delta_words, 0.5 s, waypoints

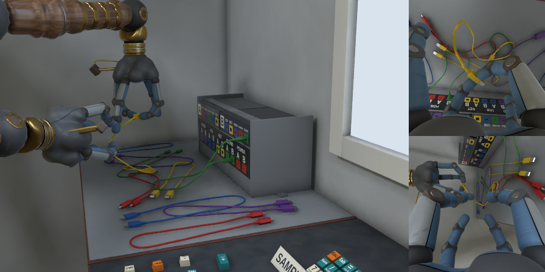R -250 227 979, 37 24 90, -58 81 3, 55, tips 0 -37 179, 37 0 179, 0 37 179, -37 0 179. L -189 229 1176, 0 100 0, -93 0 36, 6, tips 0 12 161, 116 0 177, 0 -13 161, -116 0 177. Base. Camera 1209, -1 23 97, 100 3 0

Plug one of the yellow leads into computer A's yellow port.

R left 31 down 4 away 30 tipaway 7 ccw 3 tipleft 9t500500500i500500500m500500500r500500500 L right 7 down 17 away 25 ccw 4 close 6t500487489i500500500m500522482r500500500
